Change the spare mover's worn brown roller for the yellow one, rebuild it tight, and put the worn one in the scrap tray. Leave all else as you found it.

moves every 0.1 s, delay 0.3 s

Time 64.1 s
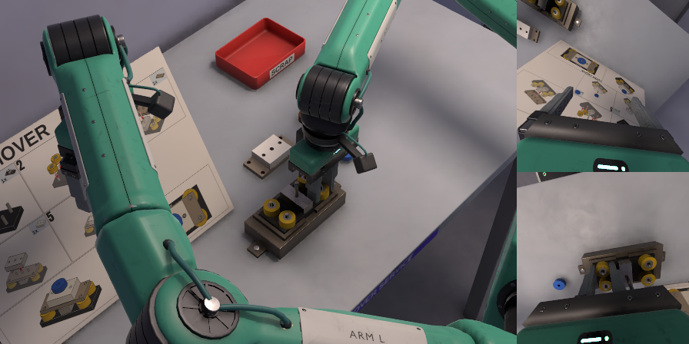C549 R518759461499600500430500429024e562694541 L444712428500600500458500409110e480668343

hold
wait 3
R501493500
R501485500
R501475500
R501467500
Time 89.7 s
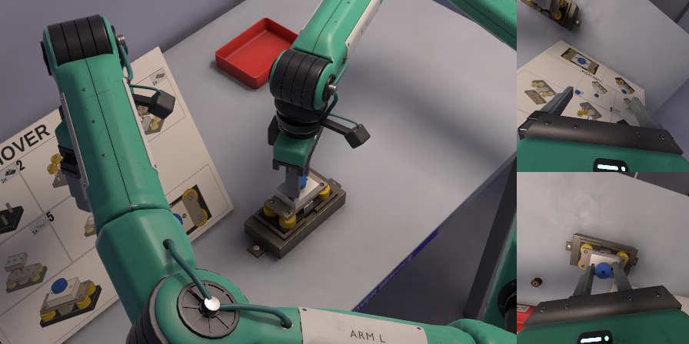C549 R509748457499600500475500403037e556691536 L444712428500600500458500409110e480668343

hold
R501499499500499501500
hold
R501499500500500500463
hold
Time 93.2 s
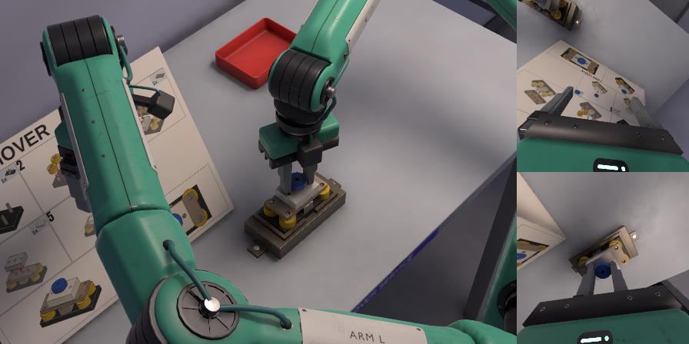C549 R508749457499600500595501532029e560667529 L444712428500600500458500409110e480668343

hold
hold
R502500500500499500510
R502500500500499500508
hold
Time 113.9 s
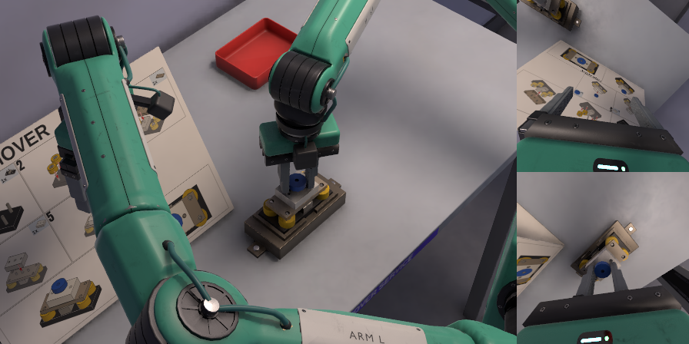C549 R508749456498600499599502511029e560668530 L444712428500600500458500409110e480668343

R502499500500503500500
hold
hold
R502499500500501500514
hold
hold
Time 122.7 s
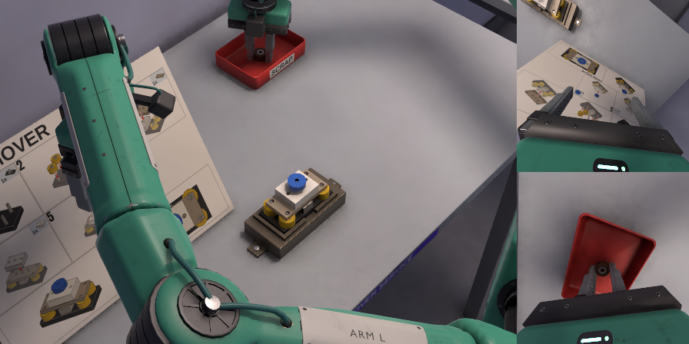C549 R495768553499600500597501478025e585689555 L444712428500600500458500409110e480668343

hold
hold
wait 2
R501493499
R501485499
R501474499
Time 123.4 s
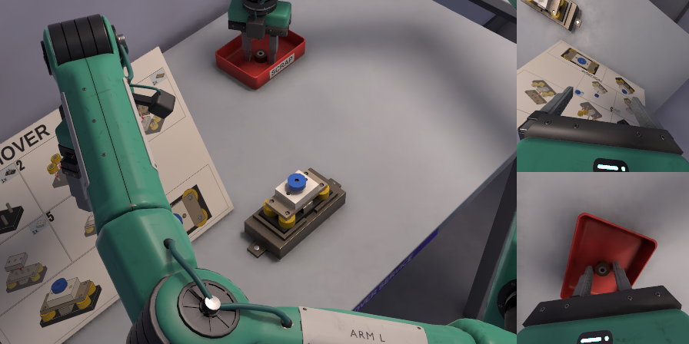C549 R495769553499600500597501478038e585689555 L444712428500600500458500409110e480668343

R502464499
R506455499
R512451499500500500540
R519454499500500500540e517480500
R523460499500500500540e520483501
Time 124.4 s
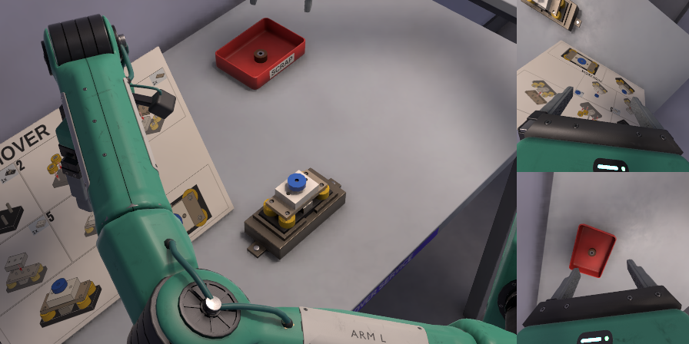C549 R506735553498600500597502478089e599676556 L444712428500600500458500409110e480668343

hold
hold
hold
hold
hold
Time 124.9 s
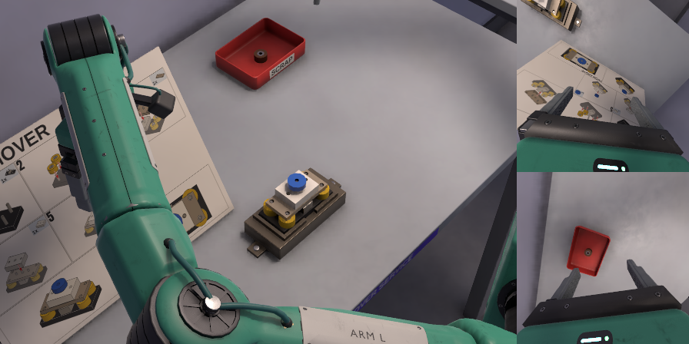C549 R509732553498600500597501478089e603675556 L444712428500600500458500409110e480668343

hold
hold
hold
hold
hold
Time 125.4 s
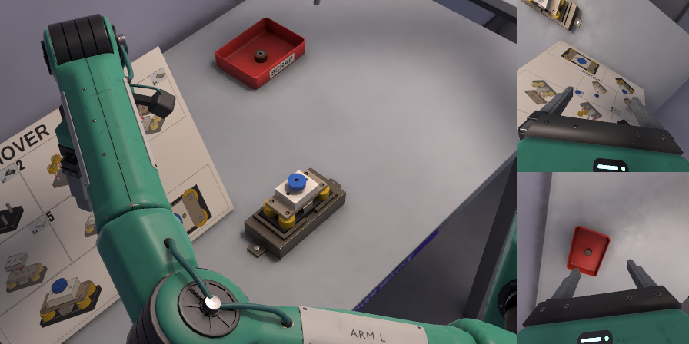C549 R509732553498600500597501478089e602675556 L444712428500600500458500409110e480668343

hold
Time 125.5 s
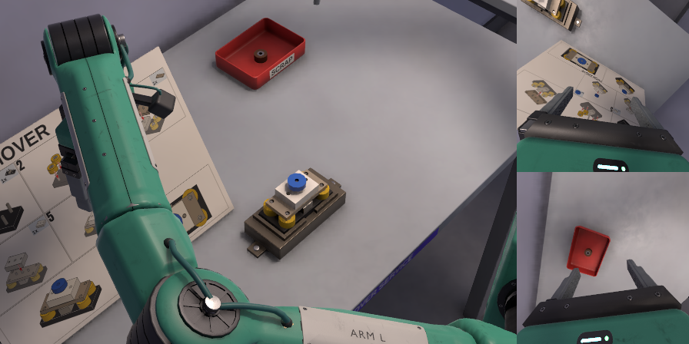C549 R509732553498600500597501478089e602675556 L444712428500600500458500409110e480668343

hold
R501498499
done
